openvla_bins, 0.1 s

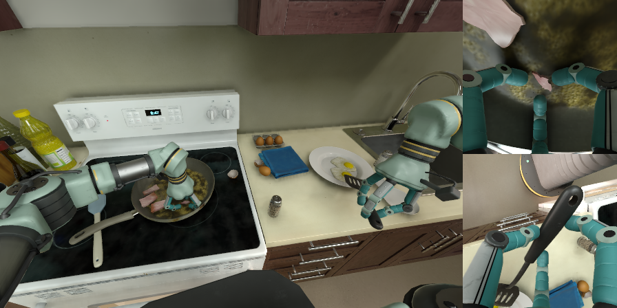R 358 141 445, -25 90 36, -84 -39 38, 44, tips 0 -8 145, 33 24 147, -32 24 148. L -173 191 679, 0 76 65, -7 -65 76, 33, tips 0 25 133, 21 -12 132, -21 -12 132. Base. Head -15 40. Camera 648, 0 -76 -65

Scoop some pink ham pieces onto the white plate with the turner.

128 128 128 128 128 128 52 128 128 128 128 128 128 128 128 128 128 128 128 128 128 128 60 128 128 128 128 128 128 128 128 128 128 128 128 128 128
